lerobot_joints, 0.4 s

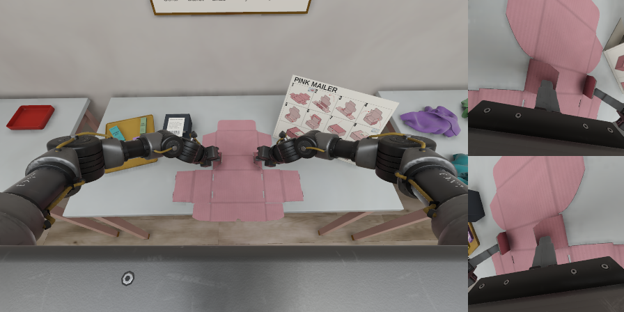R joints 54 25 -97 73 -24 -16 126, 567 -108 61, 34 42 -84, 0 -90 -44, 0. L joints 53 21 -96 71 -26 -18 126, 567 76 60, 33 -41 -85, 0 -90 44, 0. Torso joints 929. Base. Head 0 59. Camera 117 0 830, 52 0 -86, 0 -100 0
{"right_j1.pos": 53.9, "right_j2.pos": 25.1, "right_j3.pos": -97.0, "right_j4.pos": 72.9, "right_j5.pos": -24.2, "right_j6.pos": -16.1, "right_j7.pos": 125.5, "right_grip.pos": 0, "left_j1.pos": 53.3, "left_j2.pos": 21.1, "left_j3.pos": -95.7, "left_j4.pos": 70.8, "left_j5.pos": -25.6, "left_j6.pos": -18.0, "left_j7.pos": 125.9, "left_grip.pos": 0, "t1.pos": 929.5, "forward.pos": 0.0, "left.pos": 0.0, "turn_left.pos": 0.0, "pan.pos": 0.0, "tilt.pos": 59.0}

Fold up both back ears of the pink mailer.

{"right_j1.pos": 56.2, "right_j2.pos": 12.0, "right_j3.pos": -99.2, "right_j4.pos": 45.8, "right_j5.pos": -37.2, "right_j6.pos": 7.5, "right_j7.pos": 123.1, "right_grip.pos": 1, "left_j1.pos": 55.7, "left_j2.pos": 7.3, "left_j3.pos": -98.4, "left_j4.pos": 41.4, "left_j5.pos": -38.1, "left_j6.pos": 7.4, "left_j7.pos": 122.6, "left_grip.pos": 0, "t1.pos": 929.2, "forward.pos": 0.0, "left.pos": 0.0, "turn_left.pos": 0.0, "pan.pos": 0.0, "tilt.pos": 59.0}
